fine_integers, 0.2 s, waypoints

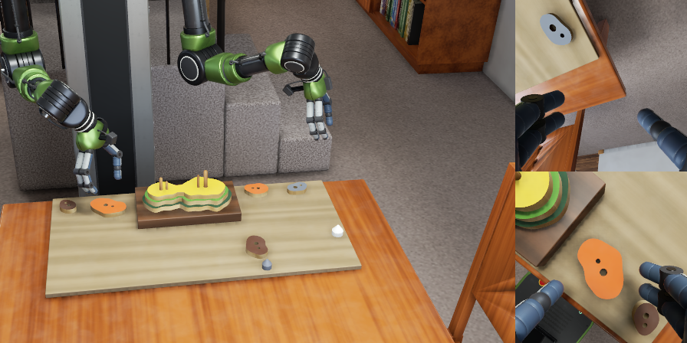R 422 -24 91, 27 16 -95, 70 -71 8, 73, tips 0 -46 145, 12 45 147, -12 44 147. L 351 543 166, 20 24 -95, -86 51 -5, 71, tips 0 45 145, 12 -43 147, -12 -43 147. Camera 1977 28 1096, -83 17 -54, 18 98 4
42188,-2414,9116,-28241,-11712,-4813,7328,0,-4565,14527,1151,4498,14660,-1151,4447,14658,35058,54303,16569,-14112,24601,1579,7064,0,4450,14544,1152,-4337,14661,-1152,-4311,14663

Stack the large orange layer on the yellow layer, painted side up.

42185,-3130,8862,-28380,-11648,-4800,7363,0,-4520,14566,1152,4510,14651,-1152,4542,14657,35079,54331,16547,-14125,24585,1571,7092,0,4474,14544,1152,-4374,14669,-1151,-4343,14665
